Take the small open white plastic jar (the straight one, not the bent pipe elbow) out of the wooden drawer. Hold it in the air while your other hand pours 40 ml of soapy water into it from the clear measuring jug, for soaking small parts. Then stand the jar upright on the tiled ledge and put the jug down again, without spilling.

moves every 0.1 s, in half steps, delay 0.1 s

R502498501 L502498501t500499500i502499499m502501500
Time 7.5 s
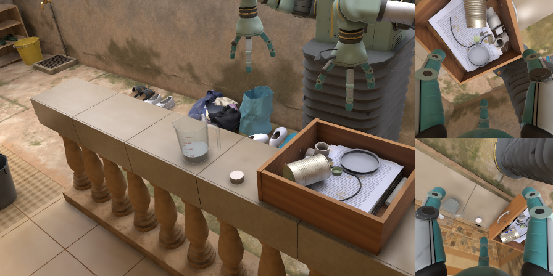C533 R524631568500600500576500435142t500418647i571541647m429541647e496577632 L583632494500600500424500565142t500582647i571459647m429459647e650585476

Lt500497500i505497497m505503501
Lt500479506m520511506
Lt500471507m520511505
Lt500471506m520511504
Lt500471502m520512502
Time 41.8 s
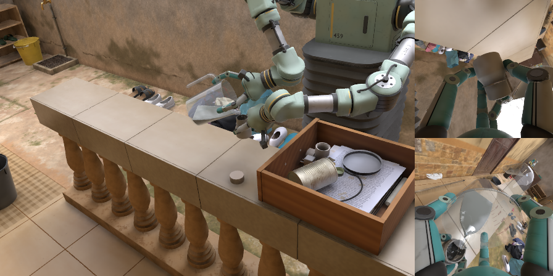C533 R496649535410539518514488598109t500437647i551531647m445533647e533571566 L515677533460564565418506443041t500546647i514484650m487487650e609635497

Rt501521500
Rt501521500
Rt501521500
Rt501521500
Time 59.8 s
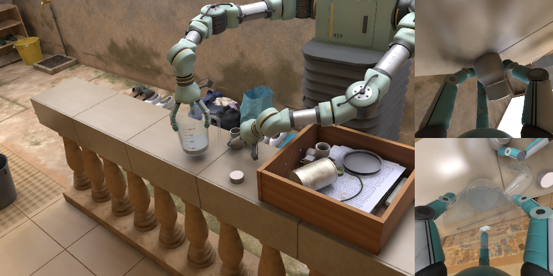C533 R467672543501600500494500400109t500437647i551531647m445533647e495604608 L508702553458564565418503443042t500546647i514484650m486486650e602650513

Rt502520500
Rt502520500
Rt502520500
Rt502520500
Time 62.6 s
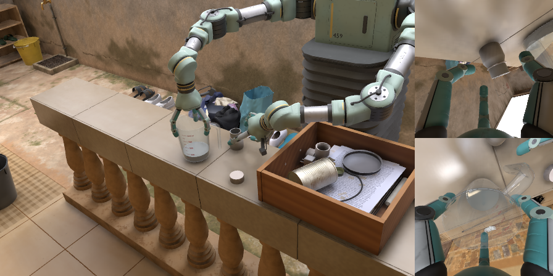C533 R467680543501600500489500401109t500437647i551531647m445533647e495609608 L516690545458564564418503443076t500576647i522486647m469482647e612644498

R504500502t502520500 L524416472
Rt502520500 L516442484
Rt502520500m535482497 L510468490
Rt502520500
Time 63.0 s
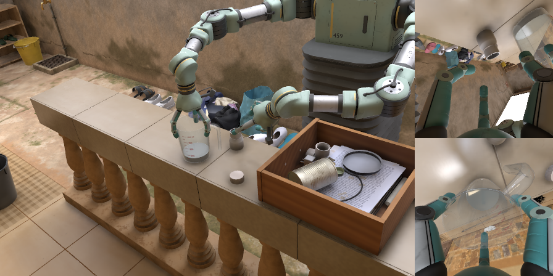C533 R467680543500600499489499401109t500437647i551531647m445533647e495609608 L520677540458564564418503443076t500576647i522486647m469482647e615638493

Rt502520500
Rt502520500i465482493
Rt502520500
R504500500t501515501i473486497m527487500 L504496500t500488500i516491499m492495500
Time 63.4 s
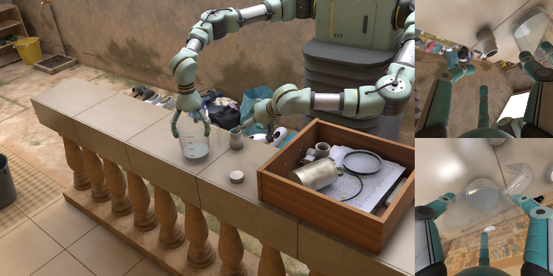C533 R467680543500600499489499401109t500437647i551531647m445533647e495609608 L520676540458564564418503443076t500576647i522486647m469482647e615637493

R503500499t501505500i491495500m509496501 L510490485497498496500t500477500
R504502497500498500500t500499500i501500500m499500500 L520480468495496493500t500478500m493496500
Rt500498500i502501500m498501500 L533468438490492485500t500483500
Rt500497500i502502500m497502500 L545458417487490482500t500499500i501500500m500501500e526446464
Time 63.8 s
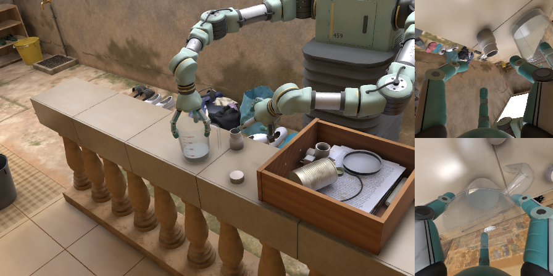C533 R467681543500600499489499401113t500434647i552532647m443534647e495609608 L521675537459566563419504442078t500554647i537478646m462478647e617634491

Rt500497500i503502500m497502500 L553452402485488478500t500496500i492505499m509505499e530436462
R504494502t500489500i512507500m490505500 L558448397483488477500t500497499i501500500m499500500
R504480502t500485500i517508500m488506500 L560446394481488476500
R503466504t500489500 L560446394481488476500t500495500
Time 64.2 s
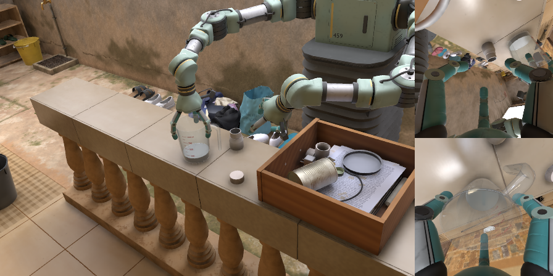C533 R467681543500600499489499401130t500426647i560536647m436538647e495609608 L530668520464576554424509436071t500549647i535480646m465480646e623623484

R504452502t500495500 L559452391482486474500
R504446502 L560462389482486474500
R503434499 L561476387480486473500
R503422499 L562490386480486473500
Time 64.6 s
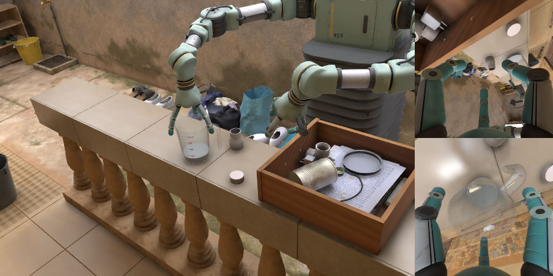C533 R467674543500600499489499401142t500418647i571541647m429541647e494604609 L539661501471586542431512429073t500545647i539478646m461478647e628611480

R503408499 L562498386480486473500
R504404500 L561502387480486473500
R504414502 L557504399481488476500
R504434502 L549510415484490480500
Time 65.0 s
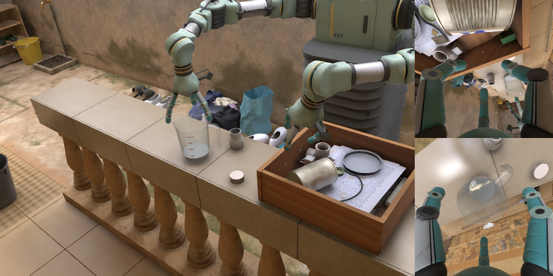C533 R467660543500600499489499401142t500418647i571541647m429541647e495596609 L549661482482594531439514422073t500545647i539478646m461478647e630604479

R504460502 L533522443489492487500
L520534468493496492500
L508540489
L505540498
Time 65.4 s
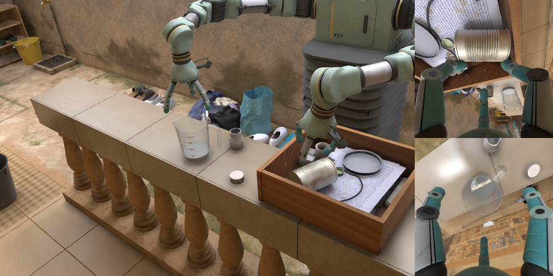C533 R467653543500600499489499401142t500418647i571541647m429541647e495593609 L555665472488596524443513419073t500545647i539478646m461478647e629604479

L504528502
R504496502
hold
hold
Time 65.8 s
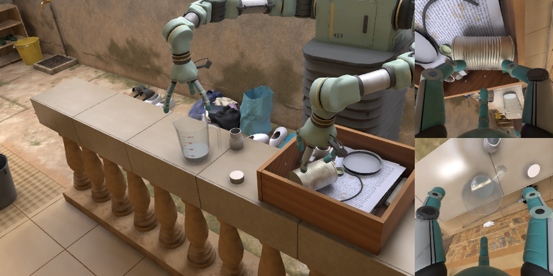C533 R467653543500600499489499401142t500418647i571541647m429541647e495593609 L555670471489596524443513419073t500545647i539478646m461478647e629606479

hold
hold
L502498505
L501500507
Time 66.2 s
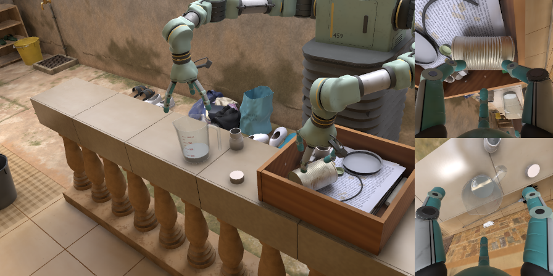C533 R467653543500600499489499401142t500418647i571541647m429541647e495593609 L555670471489596524443513419073t500545647i539478646m461478647e629606479

hold
L500502504
hold
L502502501
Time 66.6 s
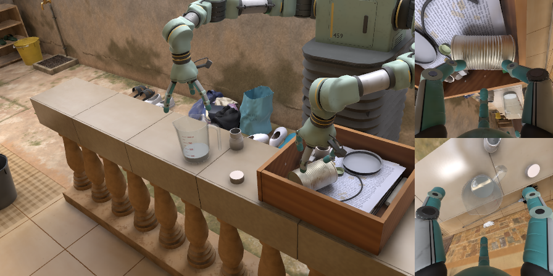C533 R467653543500600499489499401142t500418647i571541647m429541647e495593609 L555671472489596524443513419073t500545647i539478646m461478647e629607479

L504502502
L504502502
L504502502
hold
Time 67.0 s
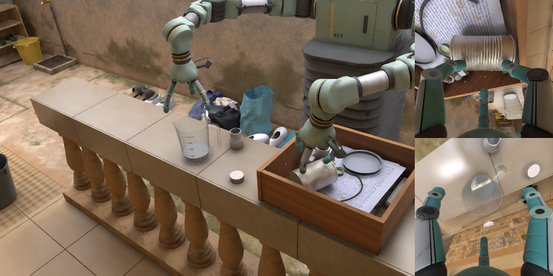C533 R467653543500600499489499401142t500418647i571541647m429541647e495593609 L555671472489596524443513419073t500545647i539478646m461478647e629607479

L503500504
L501500507
L498500512
L496500516
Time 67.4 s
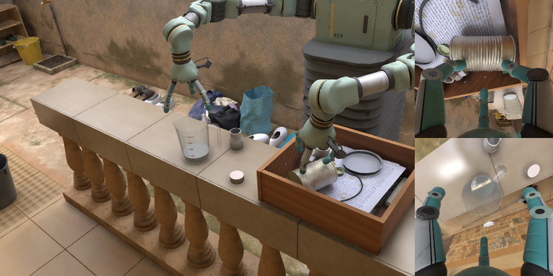C533 R467653543500600499489499401142t500418647i571541647m429541647e495593609 L554672473489596524443513419073t500545647i539478646m461478647e629607479

L492500523499500502500
L490500527
L488500530i501500501
L489500533499500502500t500501500i501500501
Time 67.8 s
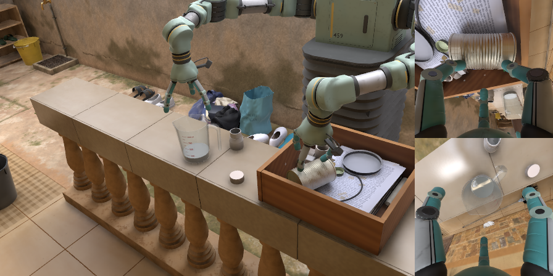C533 R467653543500600499489499401142t500418647i571541647m429541647e495593609 L553671476488597523443512419073t500544647i539477646m461478647e628607480

L489502533
L490504531501500503500t500502500
L490504527501500503500
L492502523t500503500
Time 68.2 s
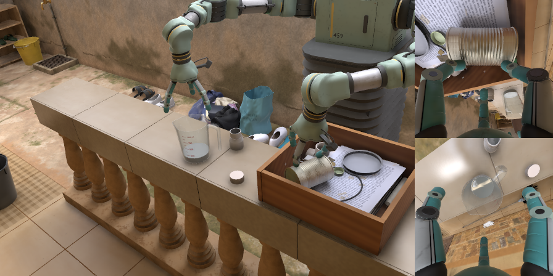C533 R467653543500600499489499401142t500418647i571541647m429541647e495593609 L551671481487597522443511418073t500543646i539477647m461478647e628607480

L495502518
L497502514i500501500
Lt500503501
hold
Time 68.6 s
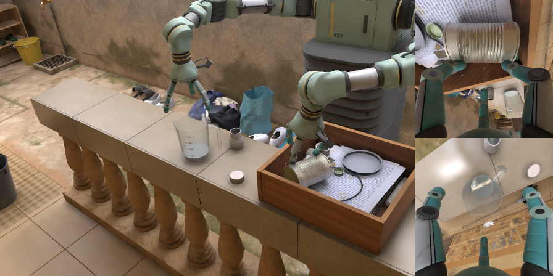C533 R467653543500600499489499401142t500418647i571541647m429541647e495593609 L549671483487597522443511419074t500545646i539477647m461478647e627608480

L502500501
hold
L503500499i500501500
hold
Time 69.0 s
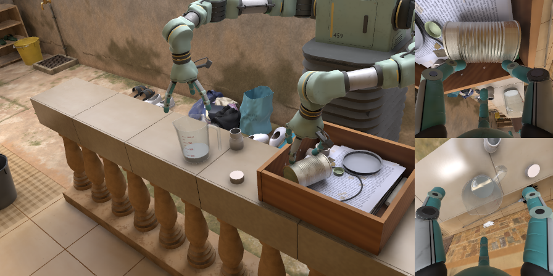C533 R467653543500600499489499401142t500418647i571541647m429541647e495593609 L549671484486597522443511419074t500545647i539477647m461478647e627608480

hold
L503496499t500512500i509496500m493495500
L503490499t500523499i518490499m485491500
L504484500t500532498i528484498m479488500
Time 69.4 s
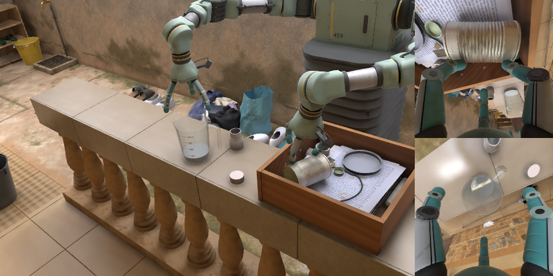C533 R467653543500600499489499401142t500418647i571541647m429541647e495593609 L549671484486597522443511419082t500550647i542476647m458476647e627607480

L504478502t500538494i532481496m477487500
L504462502t500522498i520488499m481489500
L504444502t500505501i507496500m488493499
L506428497i497501502
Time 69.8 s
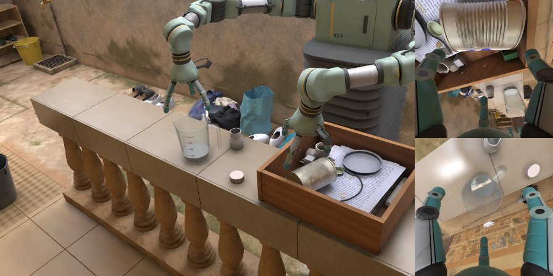C533 R467653543500600499489499401142t500418647i571541647m429541647e495593609 L549667483487596523443511419142t500589643i575457645m431461647e628604480

L508416489t500494503
L511410483
L513408480
L512420482
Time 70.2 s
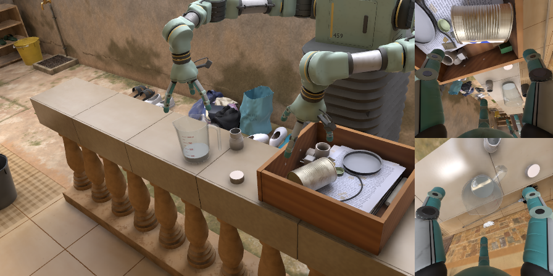C533 R467653543500600499489499401142t500418647i571541647m429541647e495593609 L550654481486596522443511419142t500582647i571459646m429459646e628596480

L512438486
L508464493
L505482498
hold
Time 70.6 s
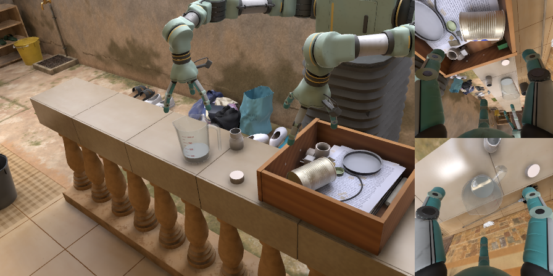C533 R467653543500600499489499401142t500418647i571541647m429541647e495593609 L551644479486596523443511419142t500582647i571459646m429459646e629591481

hold
hold
hold
hold
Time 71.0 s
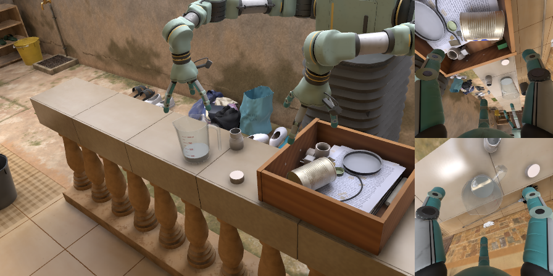C533 R467653543500600499489499401142t500418647i571541647m429541647e495593609 L551644479487596523443511419142t500582647i571459646m429459646e629591481

hold
L504500502
hold
hold
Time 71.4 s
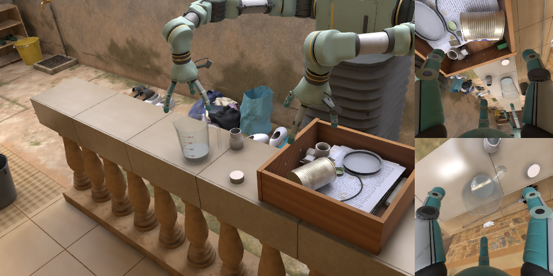C533 R467653543500600499489499401142t500418647i571541647m429541647e495593609 L551644479487596523443511419142t500582647i571459646m429459646e629591481

hold
Lt500502498i499501499m494496497
Lt500496501i492505502m487492492
Lt500480506i485509505m488493493
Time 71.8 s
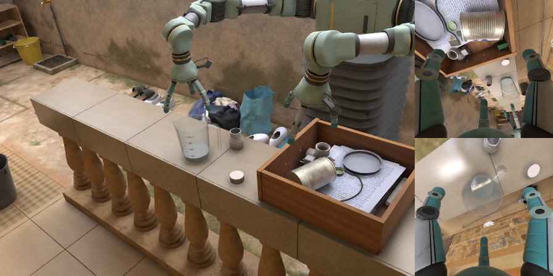C533 R467653543500600499489499401142t500418647i571541647m429541647e495593609 L551644479487596523443511419142t500582646i570460646m426457645e629591481

Lt500478507i485509505
Lt500482505i485509504
Lt500491501i485509502
Lt500495500i487507501
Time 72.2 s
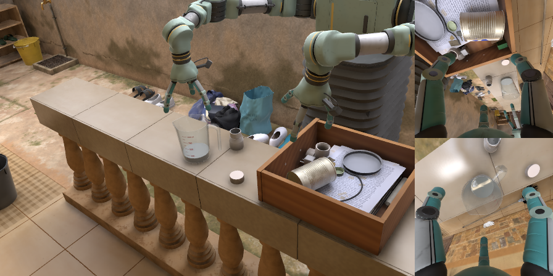C533 R467653543500600499489499401142t500418647i571541647m429541647e495593609 L551644479487596523443511419129t500560653i553470652m416452639e629591481

Lt500496500i490506500
Lt500495500i492504499
Lt500495500i494503499
Lt500495499i495503498
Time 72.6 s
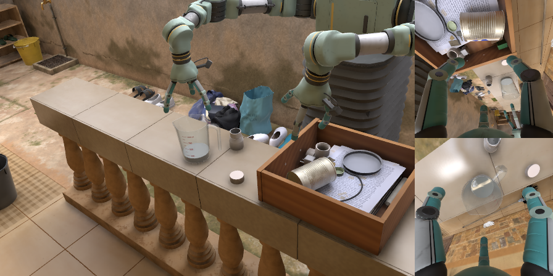C533 R467653543500600499489499401142t500418647i571541647m429541647e495593609 L551644479487596523443511419116t500554653i540477652m416452639e629591481

Lt500495499i495503498
Lt500495499i495503498
Lt500494499i495503498
L506504497t500496499
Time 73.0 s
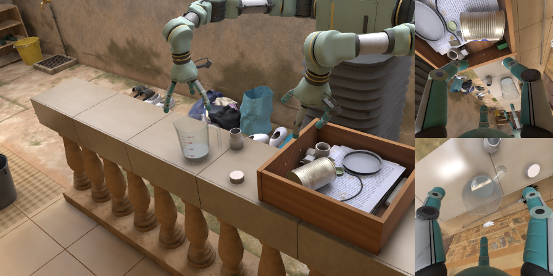C533 R467653543500600499489499401142t500418647i571541647m429541647e495593609 L551644479487596523443511419107t500548652i534480649m416452639e629591481

L514520487t500496499i497502498
L524538472502498501500t500496498i497502498
L534556459t500496498
L541568449504498500500t500495498
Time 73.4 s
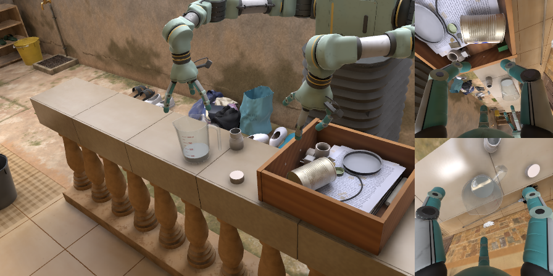C533 R467653543500600499489499401142t500418647i571541647m429541647e495593609 L553648476486596523443511418099t500542650i530483647m416452639e631594479

L544572449504498500500t500495498
L545574447504498500500t500494498
L542572448504496502500t500496498
L539574453
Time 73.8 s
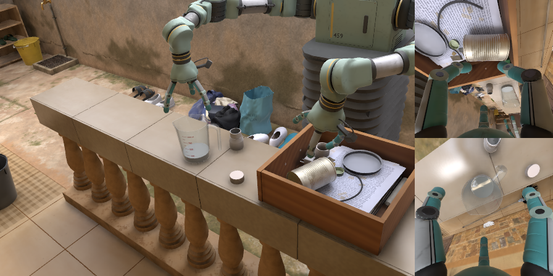C533 R467653543500600499489499401142t500418647i571541647m429541647e495593609 L560661468486596525444514418095t500535648i529483647m416452639e635602477

L533572461504498502500
L523570478503498499500
L510566494
L501562510
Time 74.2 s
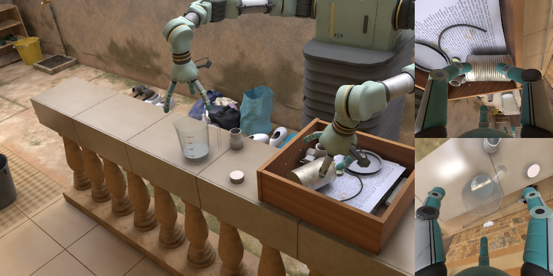C533 R467653543500600499489499401142t500418647i571541647m429541647e495593609 L565673461485595527445515418094t500534647i529483647m416452639e637609476

L496554516
L496546516
L495538513
L496532512
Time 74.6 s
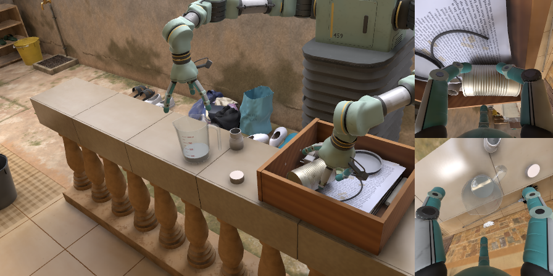C533 R467653543500600499489499401142t500418647i571541647m429541647e495593609 L564682463486595527446515417094t500534647i529483647m416452639e636614477

L496530512
L499522511
L501512507
hold
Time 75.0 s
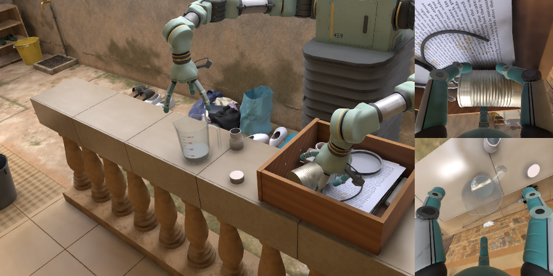C533 R467653543500600499489499401142t500418647i571541647m429541647e495593609 L563688465486595527446515417094t500534647i529483647m416452639e635617478

hold
hold
Lm505503504
Lm508505505
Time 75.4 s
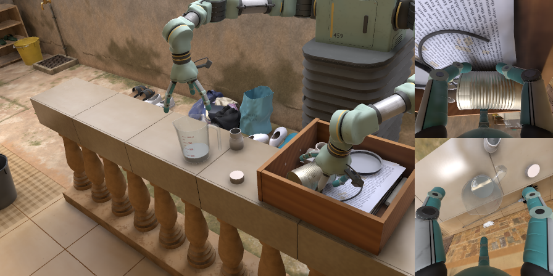C533 R467653543500600499489499401142t500418647i571541647m429541647e495593609 L563688465486595527446515417094t500534647i529483647m416452639e635617478

Lm511506506
Lm511506506
Lm511506505
Lm511507505
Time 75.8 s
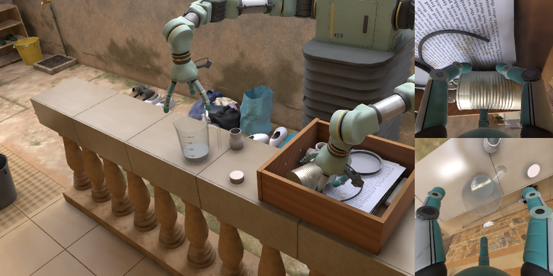C533 R467653543500600499489499401142t500418647i571541647m429541647e495593609 L563688465486595527446515417085t500534647i529483647m428458646e635617478

Lm510506504
Lm509506503
Lm511506503
Lt500499500i499499500m511507503
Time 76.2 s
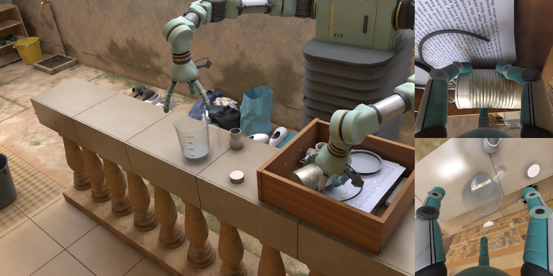C533 R467653543500600499489499401142t500418647i571541647m429541647e495593609 L563688465486595527446515417079t500534647i530484647m436463649e635617478

Lt500498500i498498500
Lt500497499i496497500
Lt500496499i495496500
Li494496500
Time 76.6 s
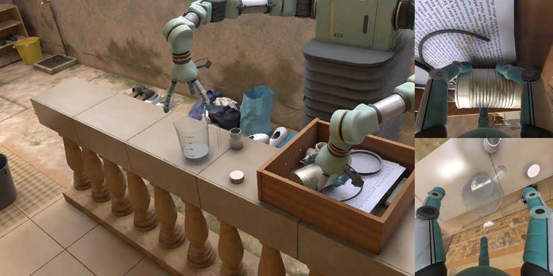C533 R467653543500600499489499401142t500418647i571541647m429541647e495593609 L563688465486595527446515417079t500534647i530483647m437463650e635617478

hold
L504494502
L501492503498500499500
L501488503494500499500
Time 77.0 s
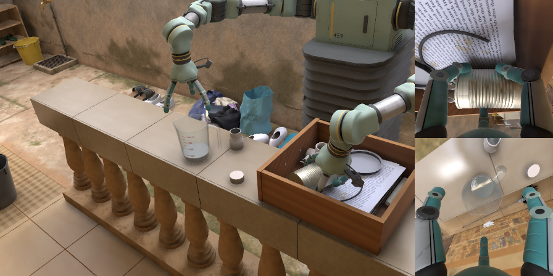C533 R467653543500600499489499401142t500418647i571541647m429541647e495593609 L563688465486595527446515417078t500533647i529482647m436463649e635617478

L500488504485500494500
L501486507474500488500
L500484509467500482500
L498482512458500477500
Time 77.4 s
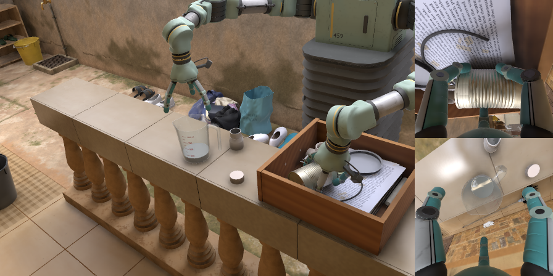C533 R467653543500600499489499401142t500418647i571541647m429541647e495593609 L563686465490598518446510416078t500533647i529482647m436463649e634613477

L497482514453500474500
L496482516451500473500
L497484514453500474500
L495484513455500478500
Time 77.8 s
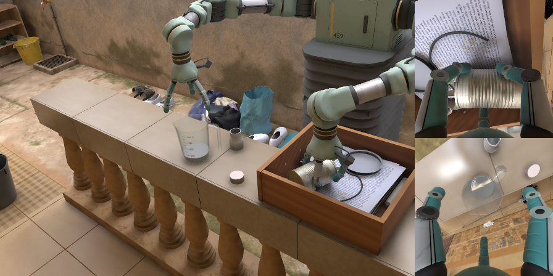C533 R467653543500600499489499401142t500418647i571541647m429541647e495593609 L562684466504600492447495416078t500533647i529482647m436463649e627606480

L496488512462500482500
L498494508474500486500
L501498507484500491500
L503502504
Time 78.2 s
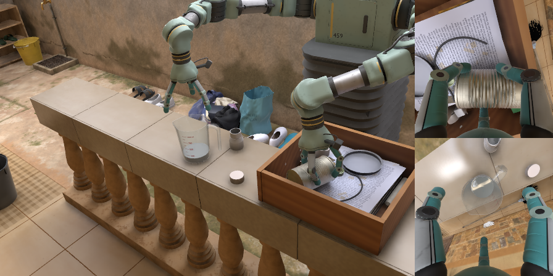C533 R467653543500600499489499401142t500418647i571541647m429541647e495593609 L562683467514595472446484418078t500533647i529482647m436463649e620602484

L504502502496500498500
hold
hold
hold
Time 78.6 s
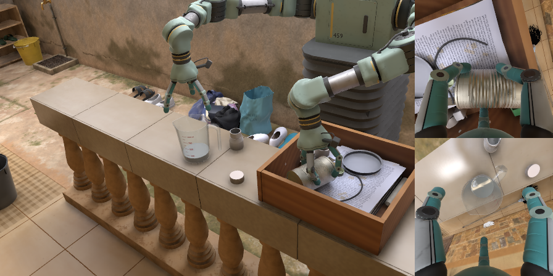C533 R467653543500600499489499401142t500418647i571541647m429541647e495593609 L562683467516594469445482418078t500533647i529482647m436463649e619602484

Lt500501500i500502498m494497498
Lt500502500i500503498m489494495
Li501503498m489494495
Lm491494495
